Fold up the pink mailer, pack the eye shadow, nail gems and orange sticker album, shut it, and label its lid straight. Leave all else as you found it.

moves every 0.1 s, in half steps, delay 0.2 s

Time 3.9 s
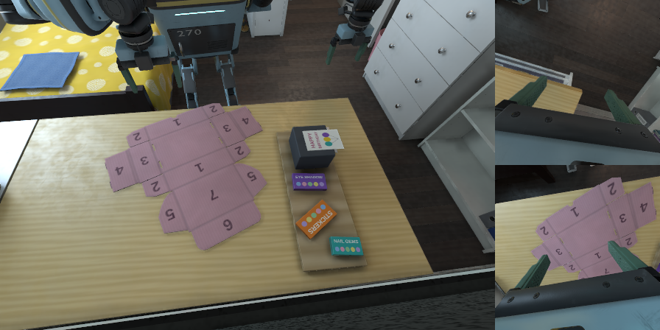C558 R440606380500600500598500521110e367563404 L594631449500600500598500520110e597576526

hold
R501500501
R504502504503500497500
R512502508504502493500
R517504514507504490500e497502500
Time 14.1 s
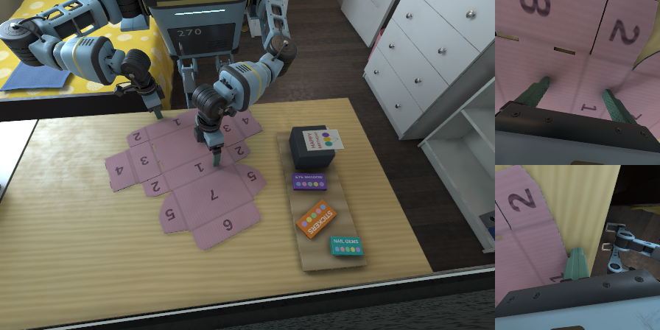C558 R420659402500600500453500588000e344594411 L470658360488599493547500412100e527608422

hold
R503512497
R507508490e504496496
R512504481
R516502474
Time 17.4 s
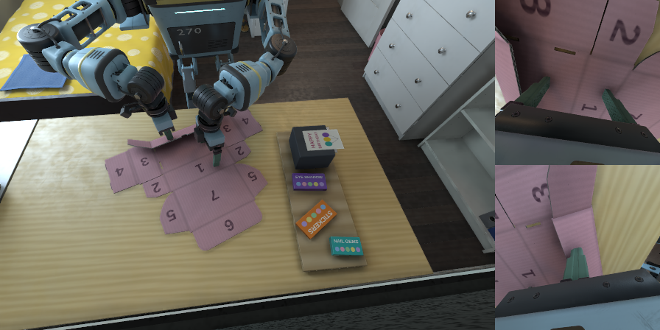C558 R436652372500600499453501588000e364591400 L470658360487599493548499412099e527608422

R461466568501500501516e447478524
R451474569e440482532
R442492564500500500534
R431510553
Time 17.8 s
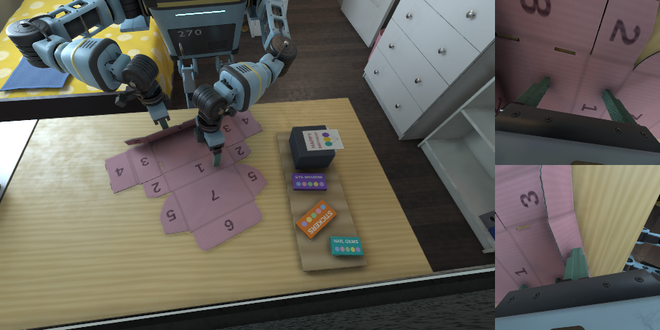C558 R430647383500600499453500588010e354587405 L470658360488599493548500412099e528608422

R422522539503500500528
R421528522
R421534511501500501512
R431534501
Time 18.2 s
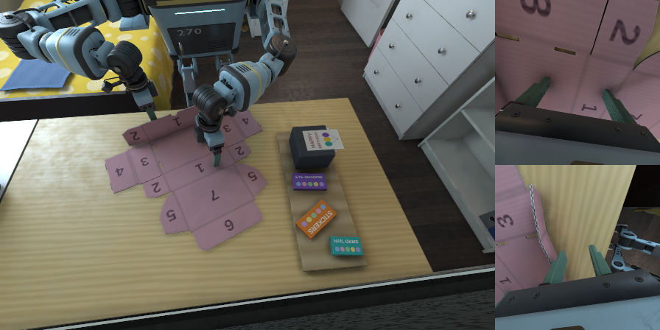C558 R417648392500600499453501588051e343589412 L470658360488599493548500412099e527608422

R443530493500500500500
R467518491
hold
hold
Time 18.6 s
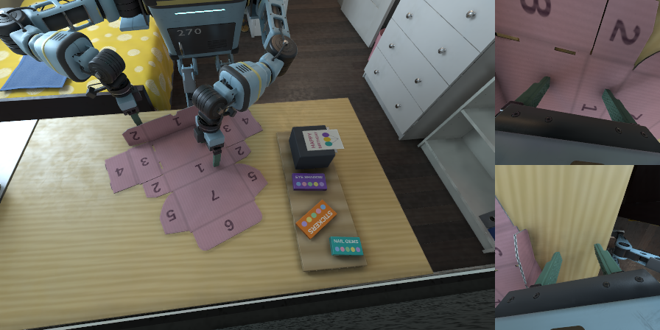C558 R401655393500600500453500588063e330593424 L470658360488599493548500412099e527608422

hold
hold
hold
hold
R501502496
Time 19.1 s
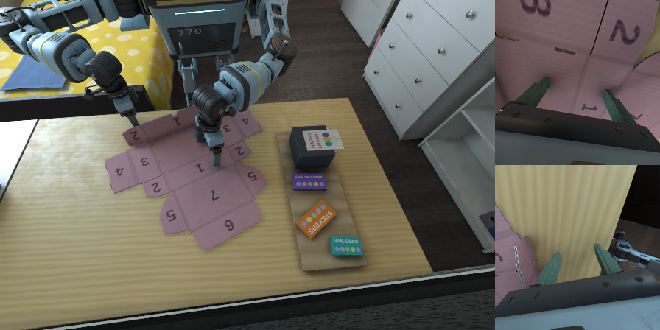C558 R401655393500600500453500588063e331593424 L470658360488599493548500412099e527608422

hold
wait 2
R489504473500500500515
R481504447500498500500e507496493
R491504434e515490481
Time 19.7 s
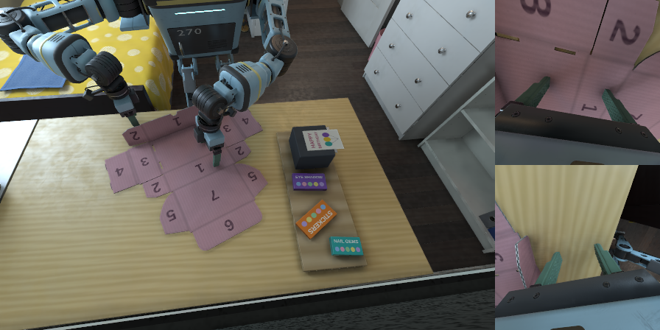C558 R401655392500600500453500588063e331593424 L470658360488599493548500412099e527608422

R509502432e532496467
R528500436e543500458
R541500442
R548502455
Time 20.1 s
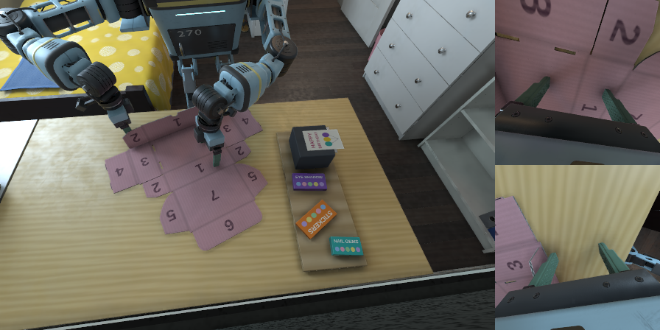C558 R401656379500600500452500588077e337592417 L470658360488599493548500412099e527608422

R556502467
R565504484
R569504499
R558502514
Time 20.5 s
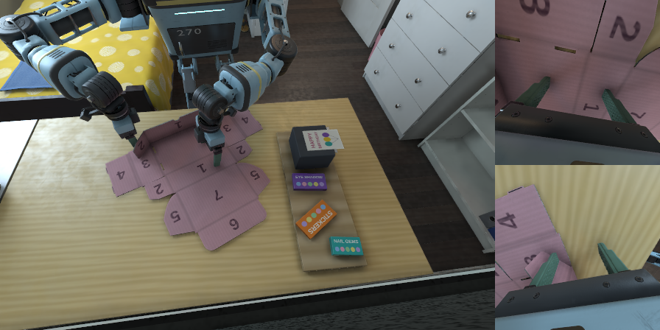C558 R410656371500600500453500588077e346592409 L470658360488599493548500412099e528608422

R553502525e533494479
R546502533
R539500534500500500460
R529502522500500500460
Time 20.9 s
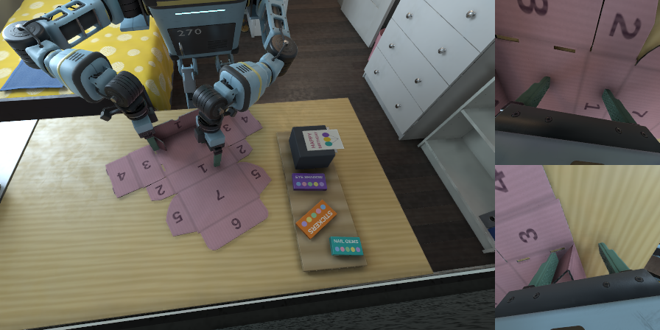C558 R423656374500600499452500588078e353592405 L470658360488599493548500412099e528608422

R520502508503498500460
R511502500503498500460
R504502498500500500468
hold
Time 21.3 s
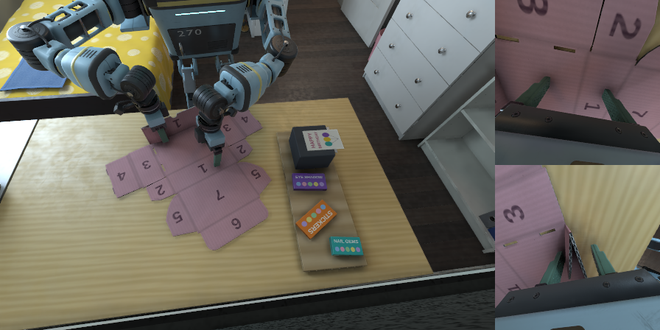C558 R429656378500600500452500588038e357592403 L470658360488599493548500412099e528608422

hold
R499502499
hold
hold
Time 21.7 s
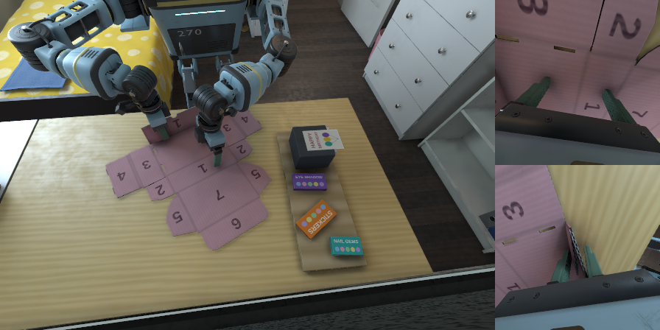C558 R429656378500600499452501588021e357592403 L470658360488599493548500412099e528608422

hold
hold
R496500502503500500518
hold
hold
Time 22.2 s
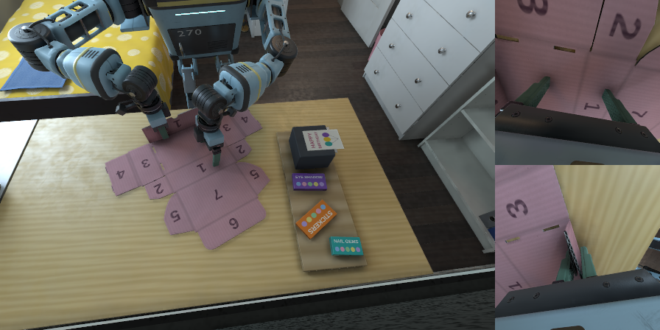C558 R429656378500600499452501588021e356592403 L470658361488599493547500412099e528608422

hold
R498498496501500501522
R497476492
R494450489500500500505
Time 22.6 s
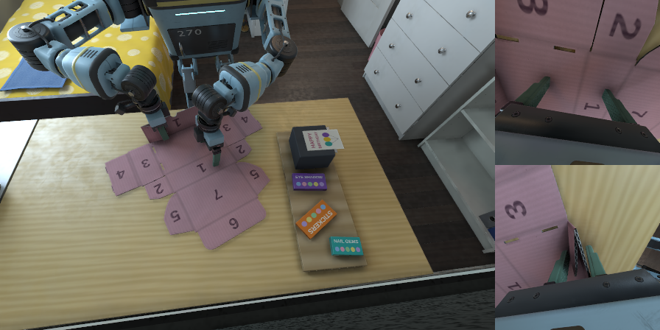C558 R429656379500600500452500588039e356592403 L470658361488599493547500412099e528608422

R485432483500502500500
R479426475500506500489e490466507
R478438462501520499500e495468506
R477458451501534499488
